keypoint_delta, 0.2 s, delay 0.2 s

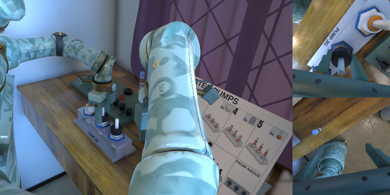R 46 331 359, 0 100 0, 39 0 -92, 110. L -117 524 744, 0 100 -1, 39 1 92, 40. Base. Camera 614, 4 50 87, 100 -8 0

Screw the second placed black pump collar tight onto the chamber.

R500500500 L500502500509501488489501512 B500500500
